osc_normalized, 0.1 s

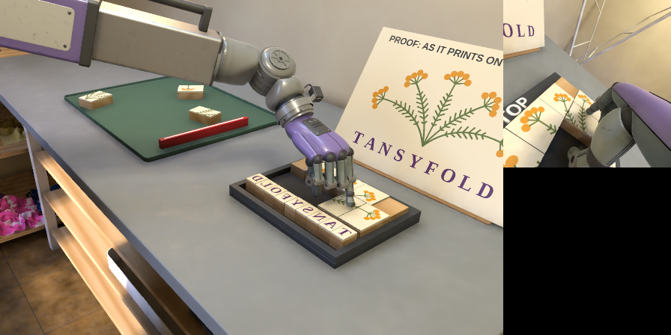R 628 -414 43, 0 -21 -98, 1 -98 21, 35, tips 15 11 122, 15 84 123, 6 36 86, -8 31 78, -18 33 70. Base. Camera 99 -868 443, 55 70 -46, 79 -61 2

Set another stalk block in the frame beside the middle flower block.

[0.000, 0.000, 0.000, 0.000, 0.000, 0.000, 0.26, 0.000, 0.000, 0.000, 0.000, 0.000, 0.000, 0.000, 0.000, 0.000, 0.000, 0.000, 0.000, 0.000, 0.000, 0.000, 0.000, 0.000, 0.000]
